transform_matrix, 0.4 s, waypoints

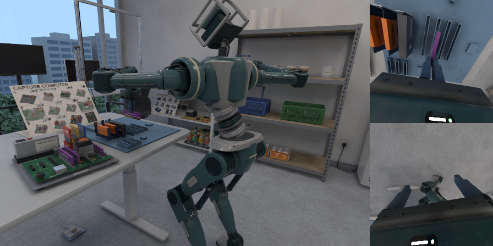R 140 -498 188, 1 1 -100, -91 -42 -1, 110. L 415 279 139, 1 0 -100, 23 -97 0, 6. Base. Camera -645 826 413, 72 -64 -28, -66 -75 3
right matrix: 0.420 -0.907 0.012 0.140 -0.907 -0.420 0.008 -0.498 -0.002 -0.015 -1.000 0.188; gripper: 0.110
left matrix: 0.974 0.227 0.012 0.415 0.227 -0.974 0.002 0.279 0.012 0.000 -1.000 0.139; gripper: 0.006
base: 0.000 0.000 0.000

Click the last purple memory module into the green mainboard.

right matrix: 0.420 -0.907 0.013 0.140 -0.908 -0.420 0.008 -0.498 -0.002 -0.015 -1.000 0.188
left matrix: 0.986 0.166 0.009 0.317 0.166 -0.986 0.003 0.412 0.009 -0.001 -1.000 0.153; gripper: 0.000
